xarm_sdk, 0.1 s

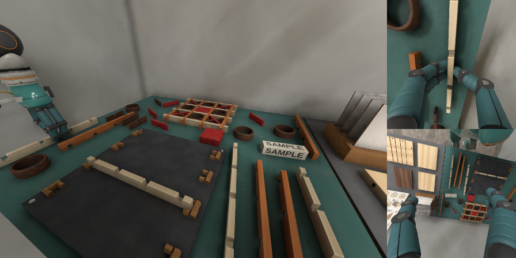R 319 -151 1261, 0 0 -100, 0 100 0, 126, tips 0 -75 146, 12 74 147, -12 74 147. L 467 477 841, 0 -4 -100, 20 98 -4, 3, tips 0 9 144, 12 -11 146, -12 -11 146. Base. Head 10 30. Camera 197 15 1059, 85 15 -50, 17 -99 0
right.set_servo_cartesian([318.5, -150.6, 1261.1, 179.9, 0.0, 179.9])
right.set_gripper_position(850)
right.move_thumb(0.0, -74.9, 145.6)
right.move_index(11.5, 73.6, 146.7)
right.move_middle(-11.5, 73.6, 146.7)
left.set_servo_cartesian([466.8, 477.4, 840.7, -177.7, 0.3, 168.3])
left.set_gripper_position(22)
left.move_thumb(0.0, 9.0, 144.3)
left.move_index(11.5, -11.4, 145.8)
left.move_middle(-11.5, -11.4, 146.1)
base.move(0.0, 0.0, 0.0)
head.move(9.8, 30.1)

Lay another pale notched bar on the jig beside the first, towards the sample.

left.set_servo_cartesian([466.8, 477.4, 852.8, -177.7, 0.3, 168.3])
left.set_gripper_position(0)
left.move_thumb(0.0, -20.4, 124.6)
left.move_index(11.5, 13.5, 132.1)
left.move_middle(-11.5, 14.6, 132.1)
base.move(0.1, 0.1, 0.0)
